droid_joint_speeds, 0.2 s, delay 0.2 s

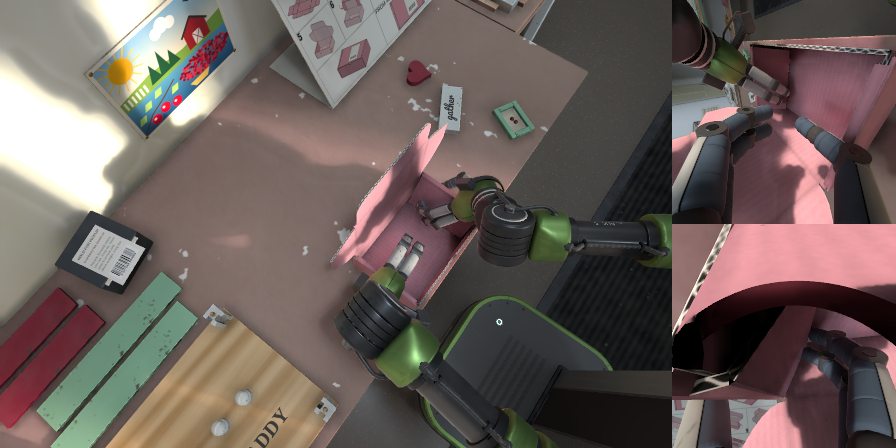R joints -33 -7 93 -51 -85 -39, 498 -112 30, 58 2 -81, 1 100 3, 42, tips 0 -28 145, 12 35 147, -12 27 147. L joints -6 -3 101 15 -89 -82, 478 38 102, 9 -83 -56, 6 56 -82, 24, tips 0 21 145, 12 -20 146, -12 -20 147. Torso joints 693. Base. Camera 440 243 826, 22 -23 -95, -79 -61 -3

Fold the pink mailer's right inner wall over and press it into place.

[0.02, 0.00, 0.00, 0.00, -0.03, 0.00, 0.72, 0.000, 0.015, 0.000, 0.000, 0.005, 0.006, 0.000, 0.000, 0.000, 0.00, 0.00, 0.00, 0.00, 0.00, 0.00, 0.74, 0.000, 0.000, 0.000, 0.000, 0.000, 0.000, 0.000, 0.000, 0.000, 0.000, 0.000, 0.000, 0.00]
